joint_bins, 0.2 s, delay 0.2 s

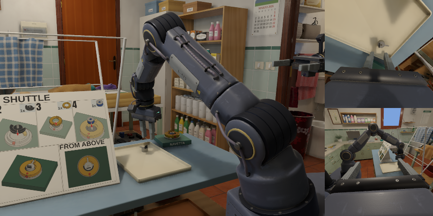R joints 25 16 17 103 57 90 57, 393 -108 353, -12 99 -7, 99 13 7, 110. L joints 18 44 6 72 -18 54 -54, 592 340 70, 15 -12 -98, 73 68 3, 29. Torso joints 520. Base. Camera -419 523 385, 95 -23 -20, -23 -97 1

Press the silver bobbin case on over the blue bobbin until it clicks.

128 128 128 128 128 128 128 255 129 129 128 128 127 128 125 67 128 128 128 128
